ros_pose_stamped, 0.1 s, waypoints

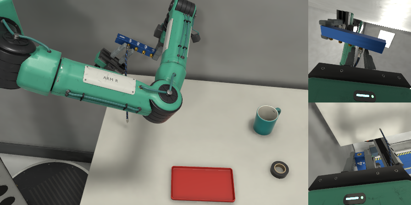R 576 -179 268, -35 23 -91, -69 -72 8, 25. L 482 -131 308, 54 -43 72, -49 54 69, 23. Camera -45 -996 1214, 38 52 -77, 79 -61 -1
right_pose: {position: {x: 0.5758, y: -0.1785, z: 0.2683}, orientation: {x: -0.903, y: 0.373, z: 0.210, w: 0.042}}
right_gripper: {position: 0.0246}
left_pose: {position: {x: 0.4821, y: -0.1306, z: 0.3083}, orientation: {x: 0.326, y: 0.178, z: 0.352, w: 0.859}}
left_gripper: {position: 0.0231}

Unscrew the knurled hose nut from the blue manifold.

right_pose: {position: {x: 0.5750, y: -0.1776, z: 0.2698}, orientation: {x: -0.902, y: 0.375, z: 0.211, w: 0.042}}
right_gripper: {position: 0.0000}
left_pose: {position: {x: 0.4831, y: -0.1290, z: 0.3091}, orientation: {x: 0.492, y: 0.250, z: 0.309, w: 0.774}}
left_gripper: {position: 0.0230}
